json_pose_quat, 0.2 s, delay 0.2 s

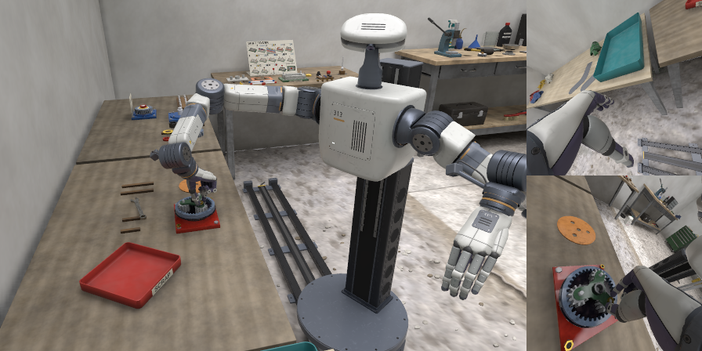R 503 -295 82, 1 0 -100, -97 -26 -1, 4, tips 15 35 125, 15 63 127, 6 44 74, -10 40 66, -21 39 60. L 409 472 187, 0 0 -100, -100 0 0, 96, tips 15 12 123, 21 -106 124, 4 -106 125, -13 -107 122, -28 -104 102. Base. Camera 1121 652 705, -62 -65 -44, -72 69 -1
{"right": {"position": [0.503, -0.295, 0.082], "rotation": [0.004, -0.793, 0.609, -0.002], "gripper": 0.004, "thumb": [0.015, 0.035, 0.125], "index": [0.015, 0.063, 0.127], "middle": [0.006, 0.044, 0.074], "ring": [-0.010, 0.040, 0.066], "little": [-0.021, 0.039, 0.060]}, "left": {"position": [0.409, 0.472, 0.187], "rotation": [0.000, 0.707, -0.708, -0.001], "gripper": 0.096, "thumb": [0.015, 0.012, 0.123], "index": [0.021, -0.106, 0.124], "middle": [0.004, -0.106, 0.125], "ring": [-0.013, -0.107, 0.122], "little": [-0.028, -0.104, 0.102]}, "base": [0.000, 0.000, 0.000]}

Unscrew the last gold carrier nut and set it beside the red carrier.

{"right": {"position": [0.501, -0.296, 0.082], "rotation": [-0.002, -0.985, 0.175, 0.000], "gripper": 0.000, "thumb": [0.015, 0.040, 0.124], "index": [0.017, 0.055, 0.126], "middle": [0.006, 0.044, 0.075], "little": [-0.021, 0.039, 0.059]}, "left": {"position": [0.409, 0.473, 0.188], "rotation": [0.000, 0.707, -0.707, 0.000]}}
